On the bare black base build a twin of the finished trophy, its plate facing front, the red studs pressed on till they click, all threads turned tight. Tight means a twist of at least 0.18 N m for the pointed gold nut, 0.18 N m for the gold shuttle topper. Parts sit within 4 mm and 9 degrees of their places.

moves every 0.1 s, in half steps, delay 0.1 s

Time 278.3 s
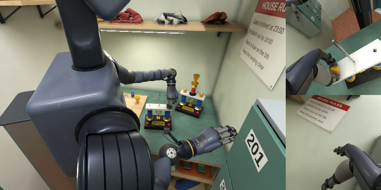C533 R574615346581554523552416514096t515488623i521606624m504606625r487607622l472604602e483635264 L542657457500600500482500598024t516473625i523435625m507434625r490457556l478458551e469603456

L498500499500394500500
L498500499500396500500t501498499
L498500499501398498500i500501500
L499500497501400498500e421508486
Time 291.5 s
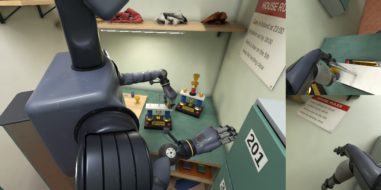C533 R573615346581553523551415514096t515488623i521606624m504606625r487607622l472604602e483635265 L542657457501600500461500592017t518470624i524437625m506438625r490459557l478459552e462605455

L503500499499594502500t496489497i499504499m500504499l500499499
L503500497502594501500t496491498m500504499r500499499
L503500497502590501500i499503499r500499499
L501500498499558502500t497492498
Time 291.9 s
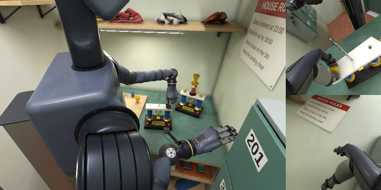C533 R573615346581553523551415514096t515488623i521606624m504606625r487607622l472604602e483635265 L542657457501600500528500596018t516470624i524437625m506438625r490458556l478458551e480601454

L501500498499522502500m501503499
Lt498493498m501502499
Lt498494498
Lt499495498i499502499m500502499
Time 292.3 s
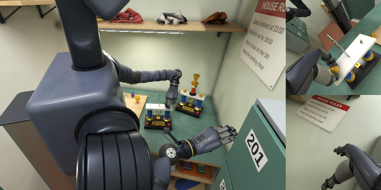C533 R573615346581553523551415514096t515488623i521606624m504606625r487607622l472604602e483635265 L542657457500600500537500593018t515470624i524437625m506437625r490457556l478458551e483600453

L501500498502496501500t500498500i500501500m500501500
L501500498502486501500t501500500i500499500m500499500e488498508
L501500498500452500500t500501500i500498500m500498500
L500500500500418500500t500501500i500498500m500497500
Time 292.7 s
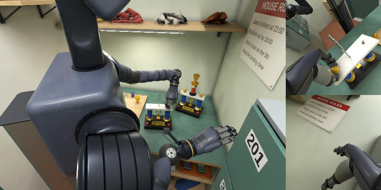C533 R574615346581554523552416514096t515488623i521606624m504606625r487607622l472604602e483635265 L542657457500600500521500598022t516472624i524435625m506436625r490457556l478458551e479600454

L497500501500400500500i500499500m500498500
L496500500500394500500
L496500498501394498500
L500500500501396498500
